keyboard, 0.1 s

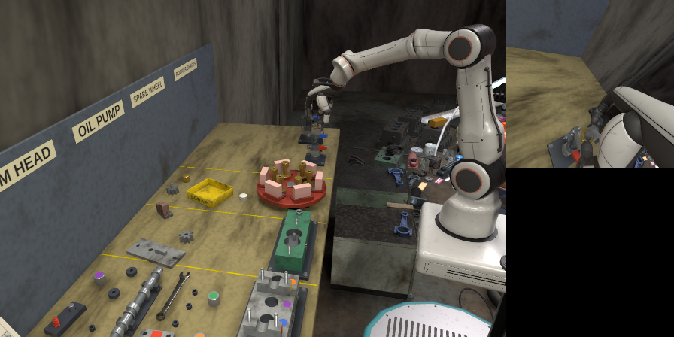R 234 571 1479, -5 100 -2, -38 0 93, 23, tips 23 35 154, 24 98 156, 9 61 101, -14 57 87, -31 57 79. Camera 737, -2 46 89, 100 4 0

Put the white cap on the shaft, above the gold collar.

> a4 r12 s3 q2 z2 ring 0 0 1 little 0 -1 2
